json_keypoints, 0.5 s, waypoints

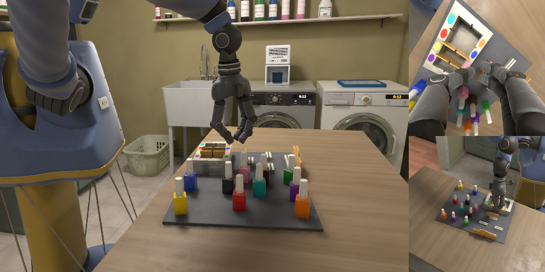R 603 -351 95, 7 4 -100, 92 39 8, 8, tips 0 -16 176, 15 15 178, -15 15 178. Base. Camera 506 -1176 348, 1 96 -29, 100 -2 -3
{"arm": {"points": [594.6, -356.6, 214.8, 590.4, -357.0, 94.0, 616.5, -345.9, 96.4], "thumb": [0.0, -16.0, 176.2], "index": [15.2, 15.1, 177.8], "middle": [-15.2, 14.7, 177.6]}, "base": [0.0, 0.0, 0.000]}

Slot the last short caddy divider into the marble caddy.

{"arm": {"points": [623.1, -358.0, 202.9, 619.6, -357.1, 82.1, 647.8, -359.7, 84.7], "thumb": [0.0, -15.7, 176.2], "index": [15.2, 14.8, 177.7], "middle": [-15.2, 14.8, 177.5]}, "base": [0.0, -0.1, 0.000]}
